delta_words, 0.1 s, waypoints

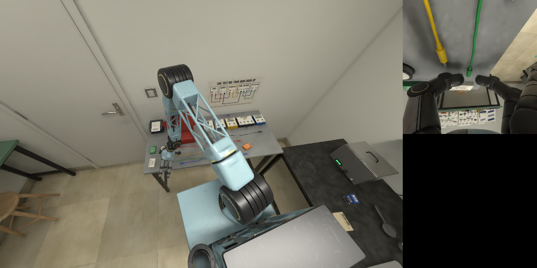R -311 1003 456, -47 86 -21, 25 -9 -96, 22, tips 0 -24 158, 30 125 157, 0 21 160, -30 125 157. Camera 1025, 0 80 60, 100 0 0

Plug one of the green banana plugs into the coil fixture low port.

R right 5 down 5 ccw 1 open 1t500500500i500501500m500501500r500501500
